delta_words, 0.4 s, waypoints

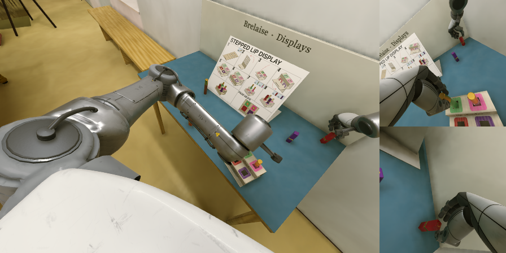R 678 559 367, 37 93 -6, 18 0 98, 30, tips 15 28 134, 25 74 135, 6 74 135, -11 75 131. L 247 511 276, 0 100 1, -68 1 -73, 11, tips 16 -36 135, 25 -63 136, 6 -62 136, -12 -57 131. Base. Camera 647, 0 81 59, 100 0 0

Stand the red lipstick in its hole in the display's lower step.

R down 16 tipaway 0 close 12t501506500i500494500m500492500r500492500 L down 36 tipaway 0 close 11t500484495i498515494m500502500 B500500500
